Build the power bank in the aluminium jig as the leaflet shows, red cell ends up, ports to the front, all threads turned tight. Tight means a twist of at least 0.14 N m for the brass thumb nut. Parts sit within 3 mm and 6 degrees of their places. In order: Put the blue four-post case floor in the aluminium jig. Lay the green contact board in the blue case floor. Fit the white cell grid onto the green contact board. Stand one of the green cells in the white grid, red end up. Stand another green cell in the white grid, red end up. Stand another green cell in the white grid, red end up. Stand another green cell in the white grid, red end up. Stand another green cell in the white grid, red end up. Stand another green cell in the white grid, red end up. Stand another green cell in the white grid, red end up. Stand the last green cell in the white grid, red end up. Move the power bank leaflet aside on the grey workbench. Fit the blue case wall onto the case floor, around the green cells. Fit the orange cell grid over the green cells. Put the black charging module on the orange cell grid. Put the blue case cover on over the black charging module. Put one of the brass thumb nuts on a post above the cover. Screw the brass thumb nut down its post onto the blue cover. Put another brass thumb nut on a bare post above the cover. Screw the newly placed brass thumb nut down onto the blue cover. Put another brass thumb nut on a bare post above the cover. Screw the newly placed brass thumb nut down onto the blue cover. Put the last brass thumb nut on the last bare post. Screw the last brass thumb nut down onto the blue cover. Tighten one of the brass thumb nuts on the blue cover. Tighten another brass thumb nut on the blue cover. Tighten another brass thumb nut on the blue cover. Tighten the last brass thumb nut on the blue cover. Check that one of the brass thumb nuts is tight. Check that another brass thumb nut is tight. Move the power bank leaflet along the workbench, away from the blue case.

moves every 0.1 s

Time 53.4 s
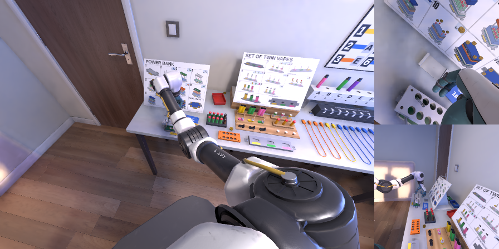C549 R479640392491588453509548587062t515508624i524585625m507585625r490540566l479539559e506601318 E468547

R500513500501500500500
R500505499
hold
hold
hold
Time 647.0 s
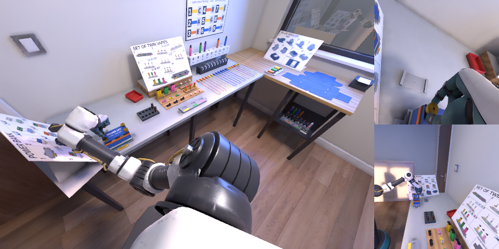C548 R397637357500600500461500592006t515532625i516560625m507546563r490543556l478542551e470620295 E431547

R501498499500506500500
R501498499500511500500
R500498499500510500500
hold
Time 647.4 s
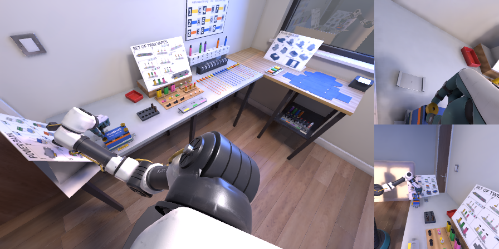C548 R397637357500600500471500596006t514532625i516560625m507546563r490543556l478542551e468619294 E431547

Rt511536482i506469484
hold
hold
R501498499500506500500
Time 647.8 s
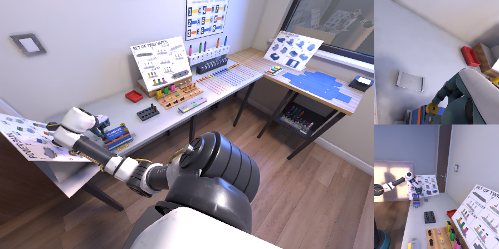C548 R397637357500600500472500596006t516532624i516560625m507545563r490543556l478542551e467619294 E431547

R501498499500511500500
hold
R500498499501503500500
R500498499t507536483
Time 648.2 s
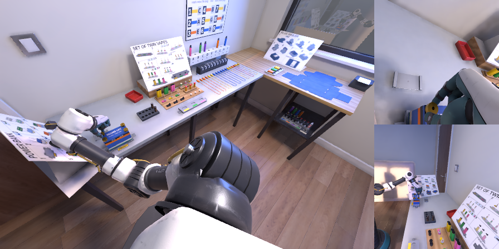C548 R397637357500600500481500598006t518532624i516561625m507545563r490543556l478542551e466618294 E431547

hold
hold
R500498499500505501500
R499498499500509501500t505536483
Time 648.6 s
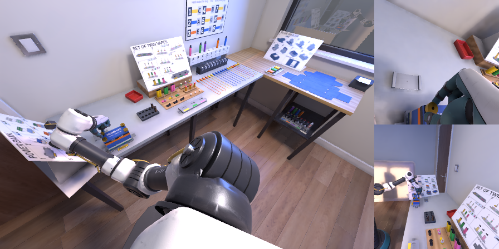C548 R397637357500600500483500599006t519532625i516560625m507545563r490543556l478542551e465618293 E431547

R499498499500511500500
R499498499500511500500
hold
R500498498500503500500
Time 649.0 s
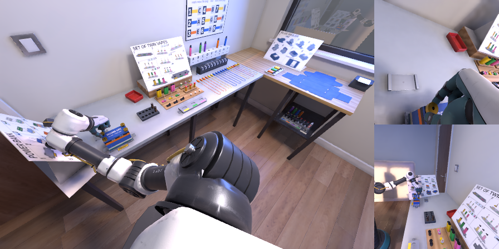C548 R397637357500600500496500600006t517532624i515561625m507545563r490543556l478542551e463616293 E431547

hold
Rt505535483
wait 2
R499498499500504500500
R499498499500508500500
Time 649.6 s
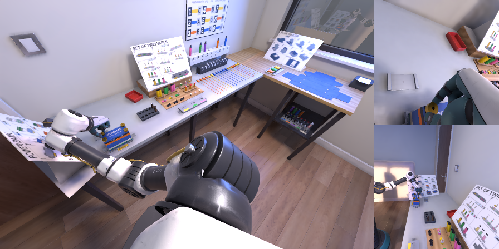C548 R397637356500600500499500600006t517532624i515561625m507545563r490543556l478542551e462616293 E431547

R499498499500510501500
R499498499500510501500
R500498499500507500500
hold
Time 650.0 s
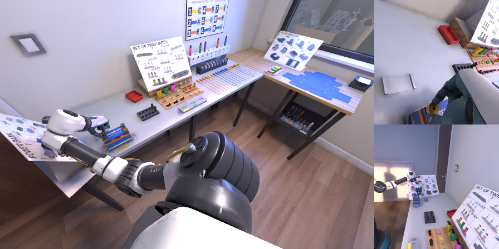C548 R397637357500600500511500599006t514532624i515561625m507545563r490543556l478542551e460614293 E431547

hold
R500498499t506528489i505475489
Rt502510497i501491497
Rt500499500i500501500
Rt501497500i500503500
Rt501496500i500505500
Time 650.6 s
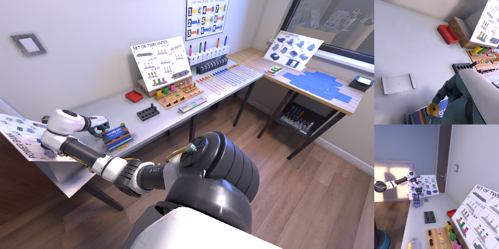C548 R397637356500600500511500599010t514529625i515563625m507545563r490543556l478542551e460614293 E431547

Rt502493500i500507500m500498504r500498504l501498503
Rt501495500i500505500m500499504r500499504l500499503
Rt501498500i500502500m500499508r500498507l501498505
Rt500501500m500499507r500500504l500499503
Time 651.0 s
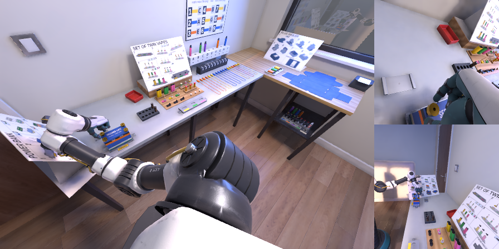C548 R397637356500600500512500599017t515524624i515569625m507544569r490541561l478540555e460614293 E431547

R501496498m499500506r500500504
R501495499m500500503r500500502l500500502
R500495499m500500502r500500502
Rr500500502
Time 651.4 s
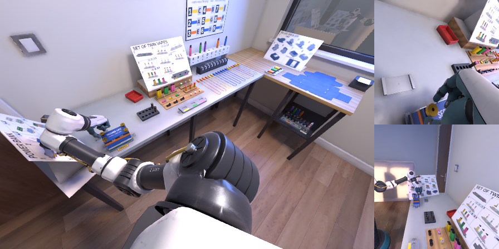C548 R397636356500600500512500599016t515525625i515569625m507543574r490541564l478540557e460614293 E431547

Rl501500502
Rr500499501
hold
Rl500499501
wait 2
R501498499501493500500
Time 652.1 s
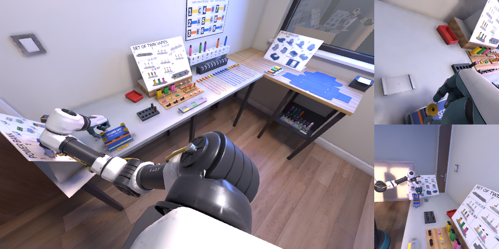C548 R397636356500600500511500599016t515525625i515569625m507543574r490540566l478539560e459614293 E431547

R501498499501485500500
R502498499500482500500
R501498498500482500500
R500498498500482500500
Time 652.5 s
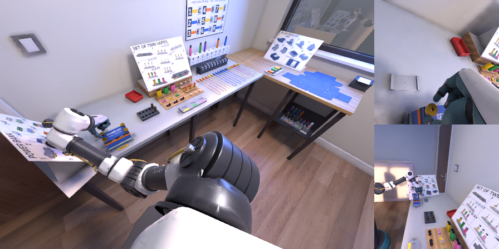C548 R397636356500600500489500599016t515525625i515569625m507543574r490540566l478539560e464617293 E431547

R500498498500482500500
R501498499500482501500
R501498499500482501500
R501498499500482500500
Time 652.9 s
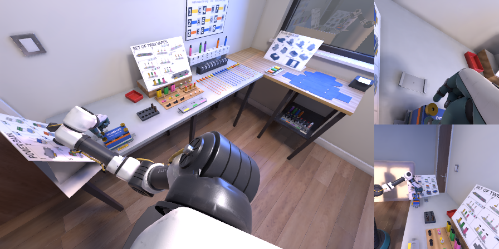C548 R397636356500600500461500592016t515525625i515569625m507543574r490540566l478539560e469620295 E431547

R501498499500482500500
R501499499500482500500
R501498499500482500500
R501498499500482500500
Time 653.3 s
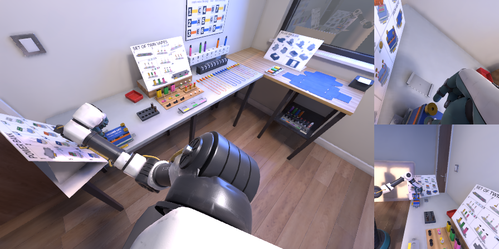C548 R397636356500600500438500579016t515525625i515569625m507543574r490540566l478539560e473621298 E431547

R501498499500483500500
R500499499500490501500
R500500499500496501500
hold
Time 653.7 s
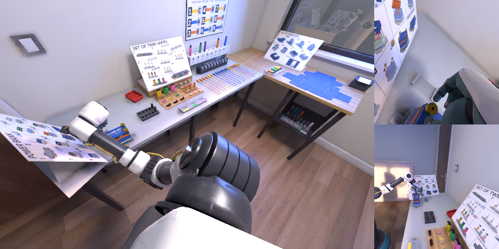C548 R397637356500600500429500570016t515525625i515569625m507543574r490540566l478539560e476622301 E431547

hold
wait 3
R501499499
R500500499t500506500i500496500
hold
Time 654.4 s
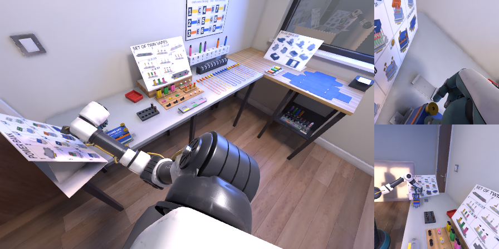C548 R397637357500600500429500570013t515527625i516567625m507543574r490540566l478539560e476622301 E431547

Ri500496500
Rt500505500i500496500
Rt500501500i500496500
Ri500495500
Rt500505498i500497499
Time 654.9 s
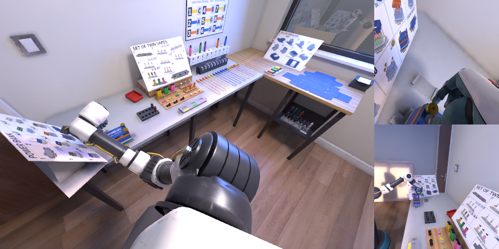C548 R397637357500600500429500570008t515529625i515562626m507543574r490540566l478539560e476622301 E431547

Rt501512497i501492498m500500498r500500499l501501498
Rt501518494i502487495m500500497r500500497
Rt502520494i503484494m500500497l501501497
Rm500500497r500500497
Rm500500497r500500497l501500498
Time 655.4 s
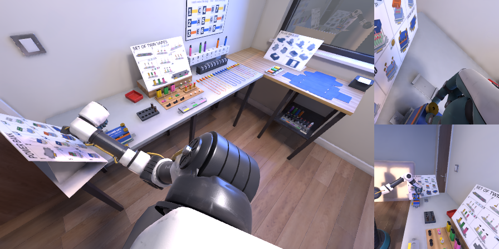C548 R397637357500600500429500570006t515532624i516561625m507543570r490540562l479540557e476622301 E431547

Rm500500497l500500498
Rm500500497r500500497l500500498
hold
Rm500500497r500501497l500501498
R500499498500504500500t503527490i504476490m500500497l500501498
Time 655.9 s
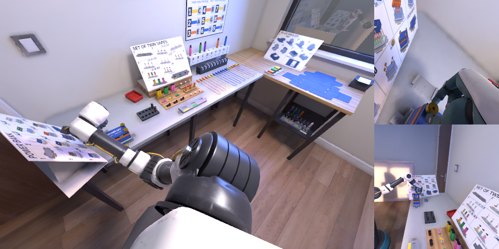C548 R397637357500600500429500570006t515532624i516561625m507544566r490541559l478540553e476622301 E431547

R501498498500511500500t504534485i505469485r500501498l500501498
R501498499500516500500t504535484i506469484m500501498r500501498l500501498
R501498499501518500500t505535484i506468484
R501498499501514500500t506535484r500501499
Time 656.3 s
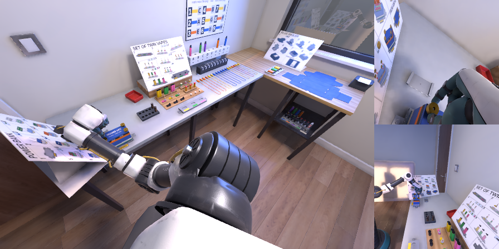C548 R397637356500600500446500584005t512533624i517561625m507544563r490542556l478542551e473622298 E431547

R501498499501507500500t508534484m500501499r500502499
hold
R501498499500501500500
hold
Rt510534484
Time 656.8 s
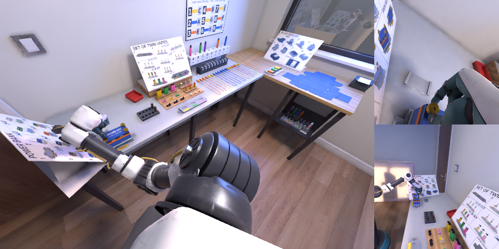C548 R397637356500600500449500586005t512533624i517561625m507545563r490543556l478542551e472621297 E431547

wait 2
R501498500500501500500
R501498500500502500500
R501498499500502500500t511535484
hold
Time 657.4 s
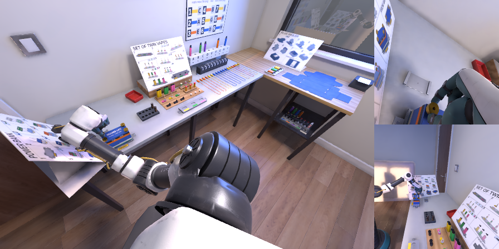C548 R397637356500600500451500587005t512533624i517561625m507545563r490543556l478542551e472621297 E431547

hold
R501498499500501500500
hold
Rt512535483i505469484
hold
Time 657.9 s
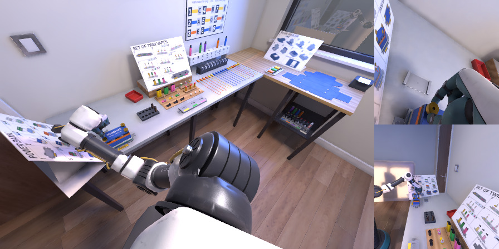C548 R397637356500600500451500587006t513533624i516561625m507545563r490543556l478542551e472621296 E431547

R501498499500501500500
hold
hold
R501498499500504500500
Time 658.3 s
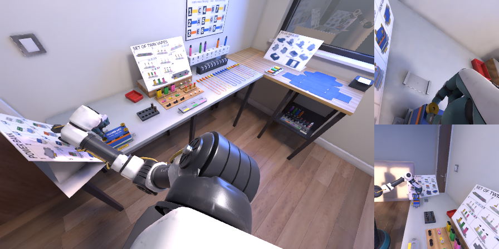C548 R397637356500600500452500588006t514533624i516561625m507545563r490543556l478542551e471621296 E431547

R501498499501507500500
hold
hold
R501498499500501500500
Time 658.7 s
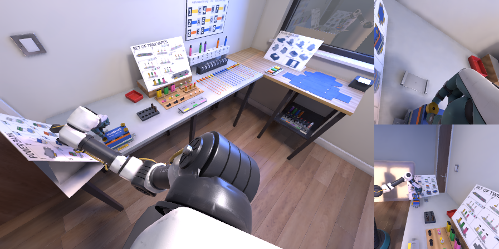C548 R397637357500600500457500590006t514533624i516561625m507545563r490543556l478542551e471621296 E431547

hold
Ri506470485
hold
hold
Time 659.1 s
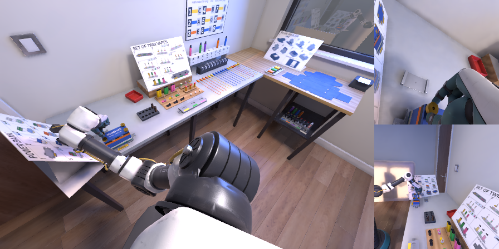C548 R397637357500600500457500590006t515533624i516561625m507545563r490543556l478542551e470621296 E431547

R500498499500506500500
R500498499500511500500
R500498499500510500500
hold
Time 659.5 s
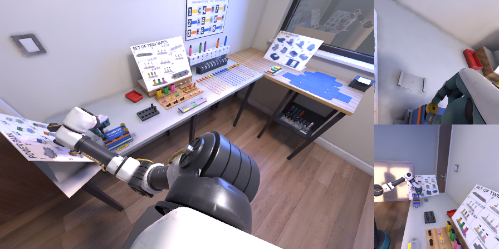C548 R397637357500600500467500594006t515533624i516561625m507545563r490543556l478542551e468620295 E431547

hold
R500498499500506500500
R500498499500511500500
R500498499500509500500
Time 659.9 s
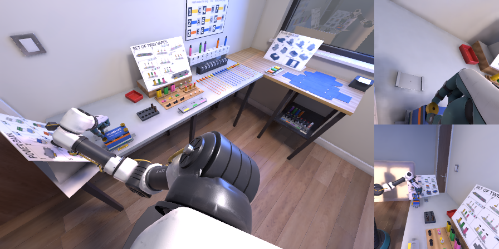C548 R397637356500600500476500597006t514533624i516561625m507545563r490543556l478542551e467619294 E431547

hold
hold
R501498499501505500500
R501498499501509500500
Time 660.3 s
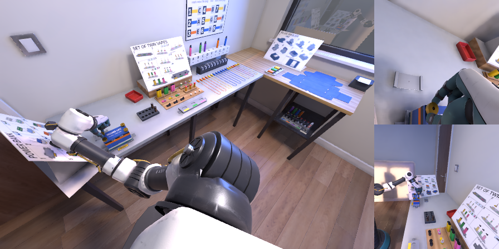C548 R397637356500600500481500598006t514533624i516561625m507545563r490543556l478542551e466619294 E431547

R500498499500508500500
Rt513535483
R501498499
hold
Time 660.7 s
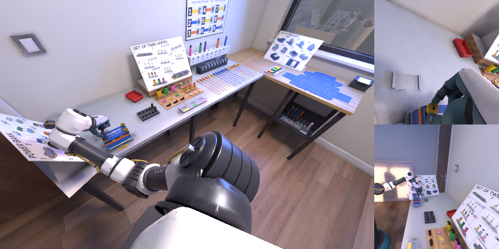C548 R397637356500600500485500599006t514533624i516561625m507545563r490543556l478542551e465618293 E431547

hold
R500498499500503500500
R500498499500504500500
hold
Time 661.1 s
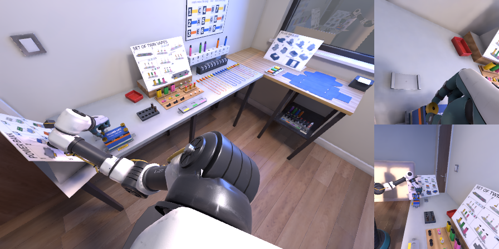C548 R397637356500600500488500599006t515532624i516561625m507545563r490543556l478542551e464617293 E431547

R500498499501502500500
hold
hold
R500498498500505500500
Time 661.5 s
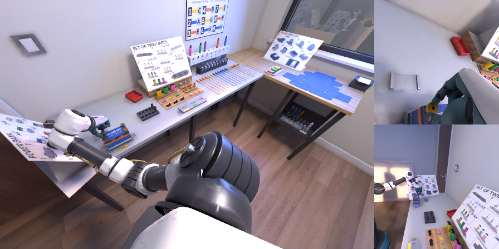C548 R397637357500600500490500599006t517532624i516561625m507545563r490543556l478542551e464617293 E431547

R499498498500509500500
R499498498500508500500
hold
hold
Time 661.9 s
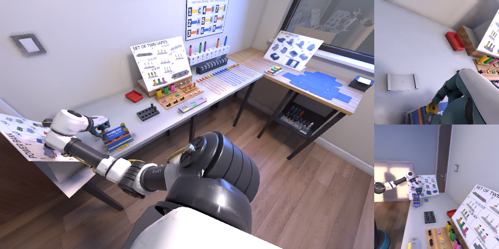C548 R397637356501600500498500600006t516532624i516561625m507545563r490543556l478542551e462616293 E431547

R500498499500506501500
R499498499500511501500
R499498499500509500500
hold
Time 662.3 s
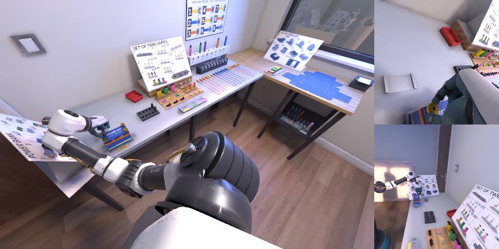C548 R397637356500600500507500600006t515533624i516561625m507545563r490543556l478542551e461615293 E431547

hold
Rt510528489i504476490
Rt504510497i501492497
Rt500499500i500501500
Rt501497500i501503500
Rt501495500i500505500
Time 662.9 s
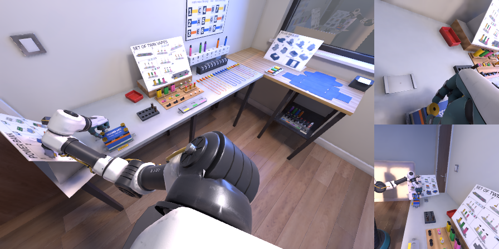C548 R397637356500600500508500600010t513530625i516563625m507545563r490543556l478542551e461615293 E431547

R501498498500501500500t502493499i500507500m500499505r500498504l501498502
Rt501495500m500498507r500499503l501498505
Rt500498500i499501500m499499508r500498507l500499504
Rm499500506r500499504l500499503
